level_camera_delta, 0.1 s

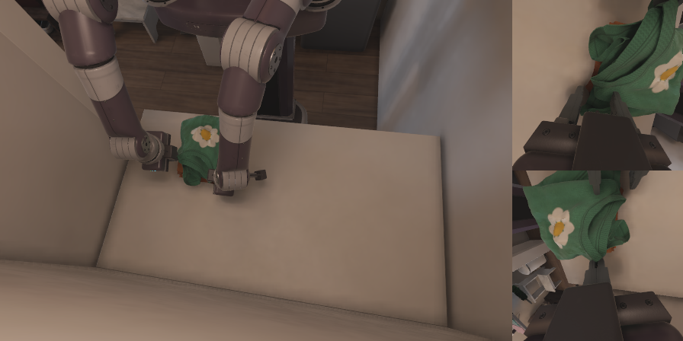R -309 780 332, 3 96 27, -8 27 -96, 3. L -183 853 287, -31 91 27, 14 -24 96, 52. Base. Camera 916, -9 94 34, 100 9 0

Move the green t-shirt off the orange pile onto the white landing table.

R500500500500500500501 L501501501500500500496 B500500500
